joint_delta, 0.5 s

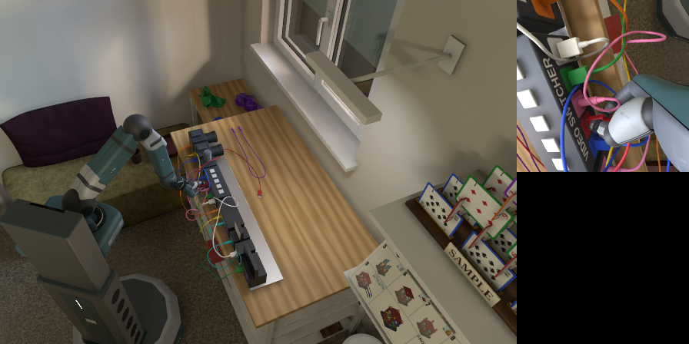R joints 31 50 123 -32 171, 509 -285 843, 87 -42 -25, -27 2 -96, 0, tips 19 44 121, 16 61 127, 6 44 66. Torso joints 679. Base. Camera -648 -793 2351, 65 13 -75, 25 -97 4

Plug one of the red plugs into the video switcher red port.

R494514502447504501t510534477i508456474m500500501 B500500499
